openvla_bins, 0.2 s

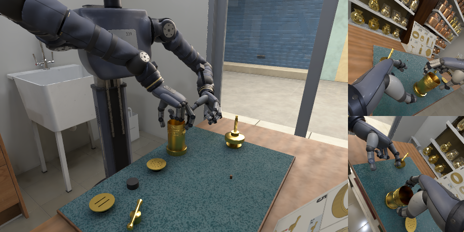R 4 26 720, 1 93 38, 99 5 -15, 63, tips 15 7 124, 24 86 125, 6 85 125, -10 40 66, -21 39 60. L 91 1 809, -60 65 -47, -75 -25 62, 82, tips 15 2 124, 24 -95 125, 6 -95 125, -10 -40 66, -21 -39 59. Camera 1214, -1 -92 -39

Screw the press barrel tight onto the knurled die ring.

128 127 128 127 103 115 168 128 128 128 128 128 128 128 129 128 128 128 128 128 128 128 128 128 128 128 128 128 219 128 128 128 128 128 128 128 128 128 128 128 128 128 128 128
